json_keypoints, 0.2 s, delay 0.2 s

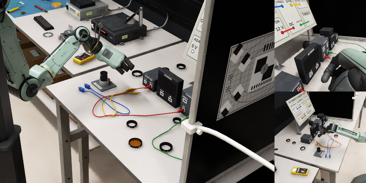R 524 -387 155, 54 -36 -76, -56 -83 0, 21, tips 22 28 129, 23 84 131, 8 53 89, -13 49 79. Base. Camera -1091 -648 1098, 83 10 -55, 15 -99 5
{"arm": {"points": [459.8, -343.7, 247.0, 535.5, -369.8, 155.3, 512.7, -403.5, 155.2], "thumb": [22.0, 28.5, 128.5], "index": [22.5, 84.1, 130.5], "middle": [8.1, 52.5, 89.2], "ring": [-13.4, 48.6, 79.4]}, "base": [0.0, 0.0, 0.000]}

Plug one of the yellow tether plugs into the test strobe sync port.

{"arm": {"points": [460.3, -344.0, 213.6, 536.1, -369.9, 121.9, 513.3, -403.8, 121.8], "thumb": [22.1, 28.4, 128.5], "middle": [8.2, 52.1, 88.7], "ring": [-13.4, 48.1, 79.1]}}
